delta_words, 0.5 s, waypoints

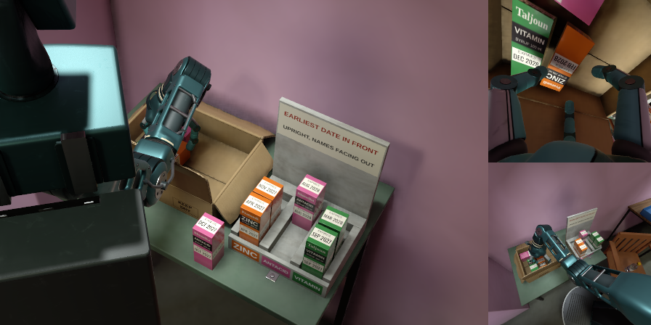R -140 1129 1007, 1 99 -15, 84 -9 -53, 80, tips 0 -48 152, 42 24 153, -42 24 152. Camera 2002, 2 76 65, 100 -3 0

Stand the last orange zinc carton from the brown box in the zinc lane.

R right 2 down 20 tipaway 0 open 1t500500500i500500500m500500500
